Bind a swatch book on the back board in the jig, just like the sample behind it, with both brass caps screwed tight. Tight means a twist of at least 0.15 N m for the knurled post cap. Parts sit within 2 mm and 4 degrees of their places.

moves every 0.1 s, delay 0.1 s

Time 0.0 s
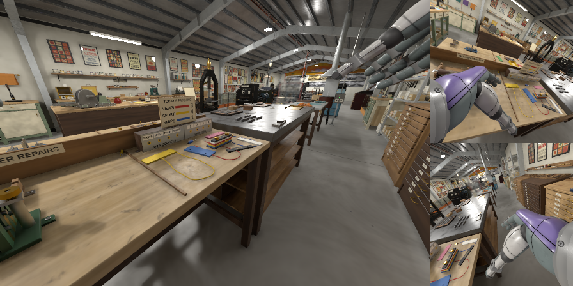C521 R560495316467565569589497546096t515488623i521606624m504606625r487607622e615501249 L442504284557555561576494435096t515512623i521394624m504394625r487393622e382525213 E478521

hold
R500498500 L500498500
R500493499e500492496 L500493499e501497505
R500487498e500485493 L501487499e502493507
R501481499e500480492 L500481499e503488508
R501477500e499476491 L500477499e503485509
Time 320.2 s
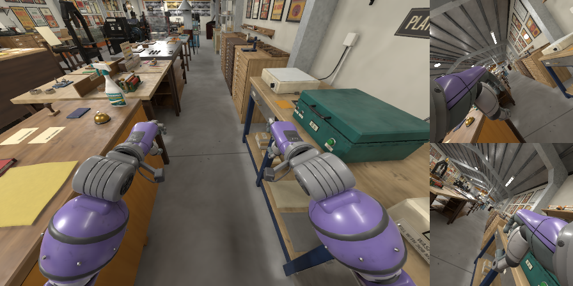C542 R543577338499579562499438579028t516517607i516576608m506543574r490540566e584599239 L455577337501579562500562421046t515484625i524423626m506423626r490460566e426605237 E500542

B553492518
B547493516
B542494513
B536495512
B529496510
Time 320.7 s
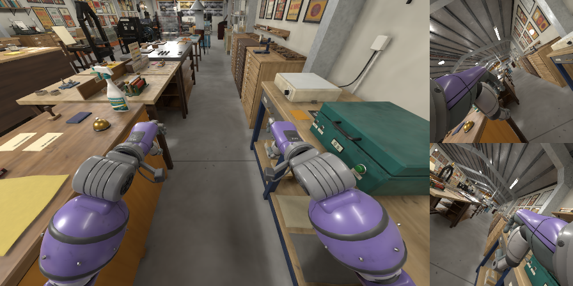C542 R543577338499579562499438579028t516517607i516576608m506543574r490540566e584599241 L455577337501579562500562421046t515484625i524423626m506423626r490460566e426605239 E500542

B522497507
B515498505
B508498503
B504499501
B504500500
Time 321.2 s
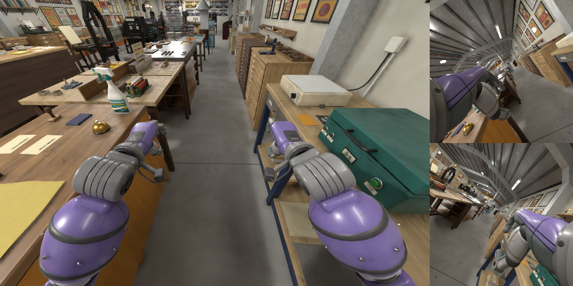C542 R543577338499579562499438579028t516517607i516576608m506543574r490540566e584599243 L455577337501579562500562421046t515484625i524423626m506423626r490460566e426605240 E500542

B509500500
B515500500
B521500500
B527499500
B532499500
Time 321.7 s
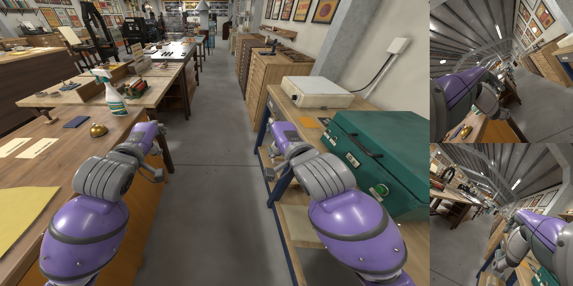C542 R543577338499579562499438579028t516517607i516576608m506543574r490540566e584599242 L455577337501578562500562422046t515484625i524423626m506423626r490460566e426605239 E500542

B536499500
B540500501
B545500501
B549499500
B553499500
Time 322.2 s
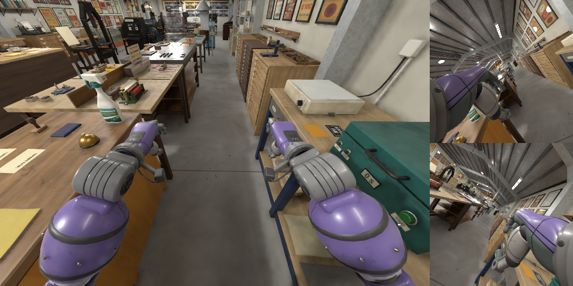C542 R543577338499579562499438579028t516517607i516576608m506543574r490540566e584599241 L455577337501578562500562422046t515484625i524423626m506423626r490460566e426605238 E500542

B557499500
B559499500
B563499501
B566499501
B567499500
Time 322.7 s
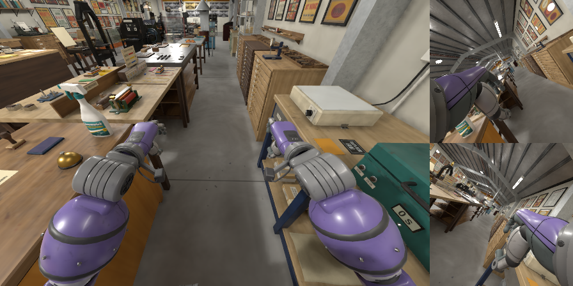C542 R543577338499579562499438579028t516517607i516576608m506543574r490540566e584599240 L455577337501578562500562422046t515484625i524423626m506423626r490460566e426605237 E500542

B569499500
B572499501
B573498501
B573498500
B573499500
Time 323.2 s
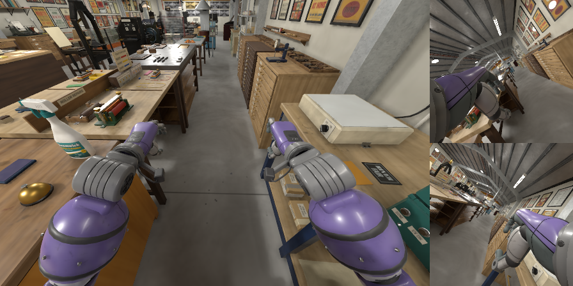C542 R543577338499579562499438579028t516517607i516576608m506543574r490540566e584599239 L455577337501579562500562421046t515484625i524423626m506423626r490460566e426605236 E500542

B573499501
B573499501
B572499500
B571499500
B569499501
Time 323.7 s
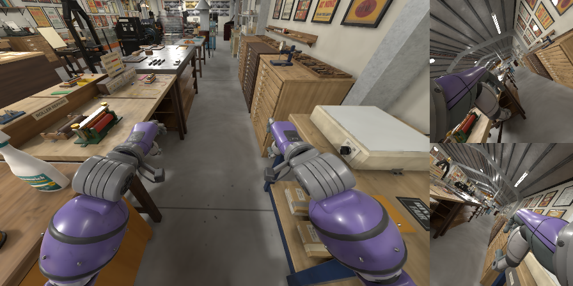C542 R543577338499579562499438579028t516517607i516576608m506543574r490540566e584599240 L455577337501579562500562421046t515484625i524423626m506423626r490460566e426605236 E500542

B567499501
B563499500
B562499500
B557499500
B555499501
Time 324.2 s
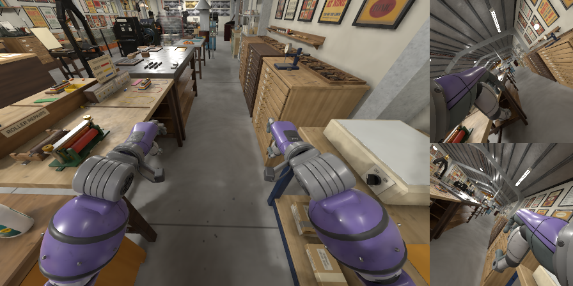C542 R543577338499579562499438579028t516517607i516576608m506543574r490540566e584599240 L455577337501579562500562421046t515484625i524423626m506423626r490460566e426605237 E500542

B550499501
B546499500
B542499500
B537499500
B532499500
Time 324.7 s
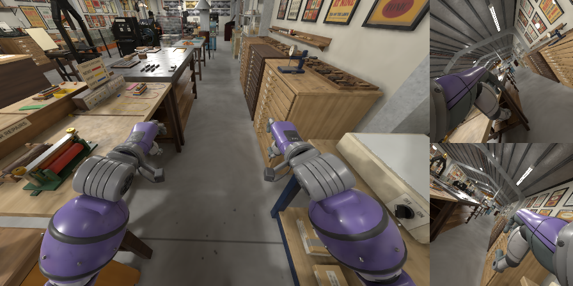C542 R543577338499579562499438579028t516517607i516576608m506543574r490540566e584599241 L455577337501579562500562421046t515484625i524423626m506423626r490460566e426605238 E500542

B527500500
B522500500
B517500500
B512500500
B507500500
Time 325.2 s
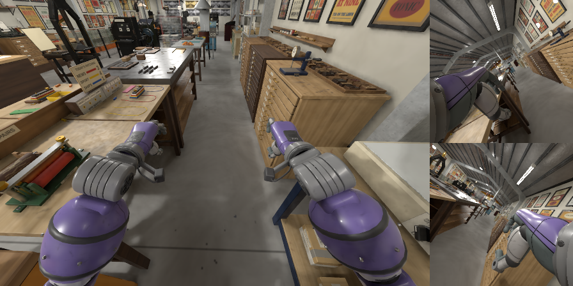C542 R543577338499579562499438579028t516517607i516576608m506543574r490540566e584599242 L455577337501579562500562421046t515484625i524423626m506423626r490460566e426605239 E500542

hold
B504500500
B509500500
B515499500
B521499500
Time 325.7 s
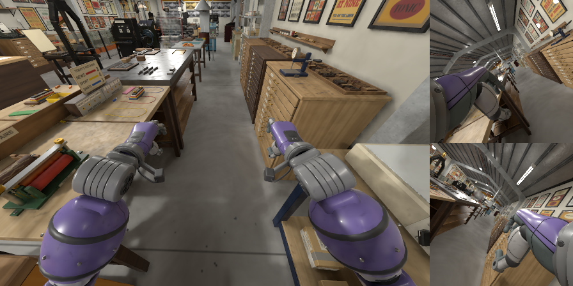C542 R543577338499579562499438579028t516517607i516576608m506543574r490540566e584599243 L455577337501578562500562422046t515484625i524423626m506423626r490460566e426605240 E500542

B526500500
B531500500
B535499500
B540499500
B544499500
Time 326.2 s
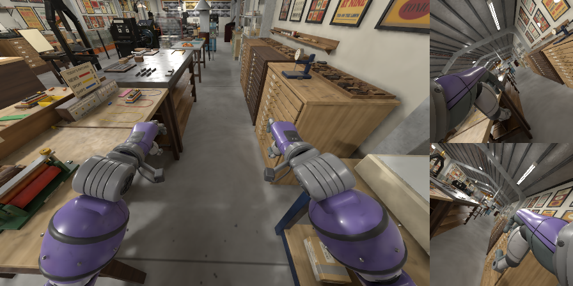C542 R543577338499579562499438579028t516517607i516576608m506543574r490540566e584599242 L455577337501578562500562422046t515484625i524423626m506423626r490460566e426605239 E500542

B549499500
B553500500
B557500500
B560499500
B561499500
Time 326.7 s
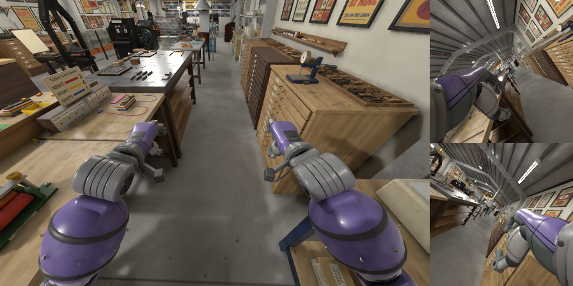C542 R543577338499579562499438579028t516517607i516576608m506543574r490540566e584599240 L455577337501578562500562422046t515484625i524423626m506423626r490460566e426605237 E500542

B563499500
B567499500
B569499500
B571499500
B571498500
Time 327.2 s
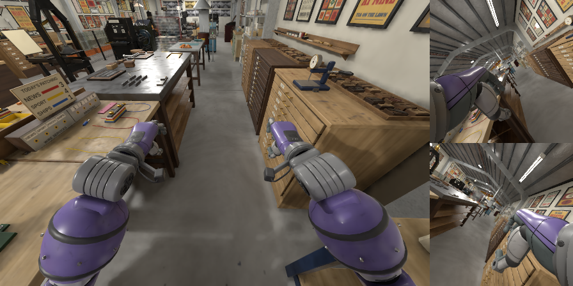C542 R543577338499579562499438579028t516517607i516576608m506543574r490540566e584599239 L455577337501579562500562421046t515484625i524423626m506423626r490460566e426605236 E500542

B573498500
B572499500
B574499500
B573499500
B573499500
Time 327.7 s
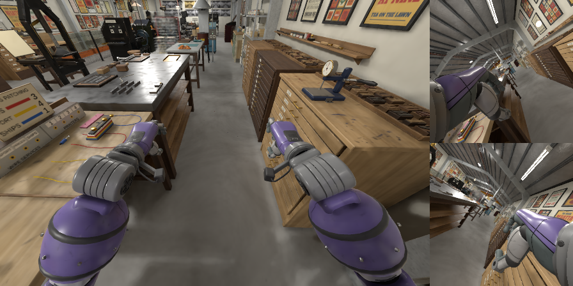C542 R543577338499579562499438579028t516517607i516576608m506543574r490540566e584599239 L455577337501579562500562421046t515484625i524423626m506423626r490460566e426605236 E500542

B571499500
B569499500
B567499500
B566499500
B564499500
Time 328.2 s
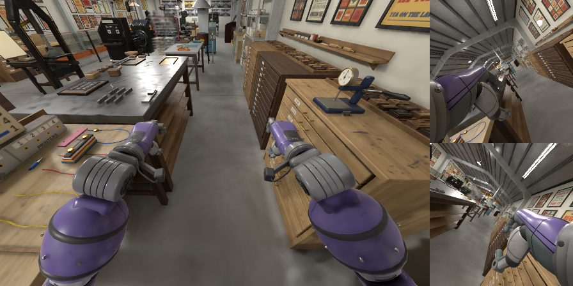C542 R543577338499579562499438579028t516517607i516576608m506543574r490540566e584599240 L455577337501579562500562421046t515484625i524423626m506423626r490460566e426605237 E500542

B560499500
B557499500
B553499500
B549499500
B545499500
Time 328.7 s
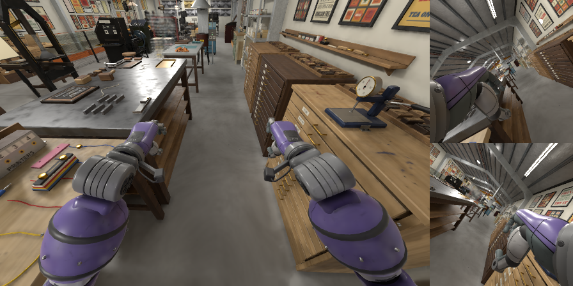C542 R543577338499579562499438579028t516517607i516576608m506543574r490540566e584599241 L455577337501579562500562421046t515484625i524423626m506423626r490460566e426605238 E500542

B541499500
B536500500
B530500500
B526499500
B521499500
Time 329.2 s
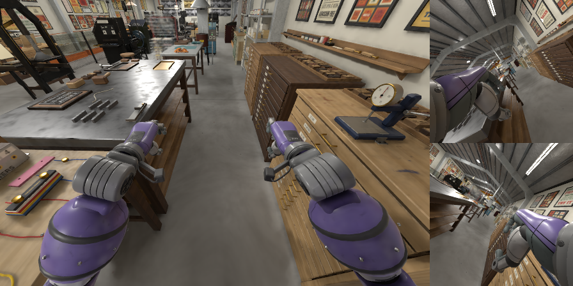C542 R543577338499579562499438579028t516517607i516576608m506543574r490540566e584599242 L455577337501579562500562421046t515484625i524423626m506423626r490460566e426605239 E500542

B516500500
B511500500
hold
B502499502
B503498507
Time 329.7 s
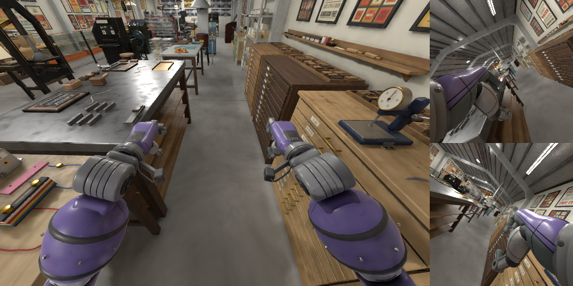C542 R543577338499579562499438579028t516517607i516576608m506543574r490540566e584599243 L455577337501579562500562421046t515484625i524423626m506423626r490460566e426605240 E500542

B507496513
B511494520
B514492527
B518489533
B521488539
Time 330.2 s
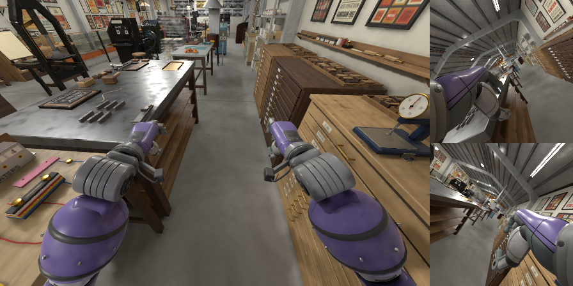C542 R543577338499579562499438579028t516517607i516576608m506543574r490540566e584599242 L455577337501578562500562422046t515484625i524423626m506423626r490460566e426605241 E500542

B524486546
B527485551
B529483555
B532482561
B535481566
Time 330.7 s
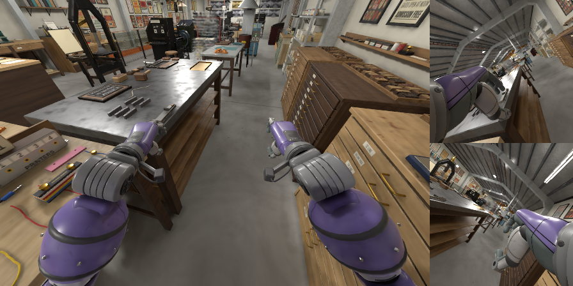C542 R543577338499579562499438579028t516517607i516576608m506543574r490540566e584599240 L455577337501578562500562422046t515484625i524423626m506423626r490460566e426605241 E500542

B536480568
B539479573
B540479575
B542478579
B543477581
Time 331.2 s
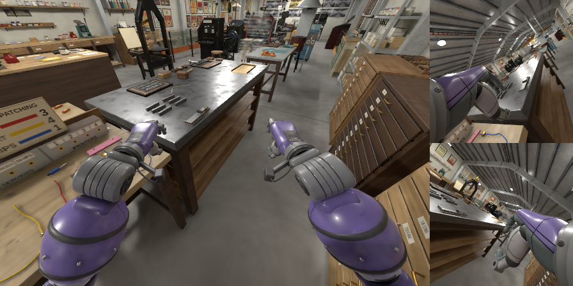C542 R543577338499579562499438579028t516517607i516576608m506543574r490540566e583599239 L455577337501578562500562422046t515484625i524423626m506423626r490460566e426605241 E500542

B543476581
B545476584
B544477583
B543477581
B544476582
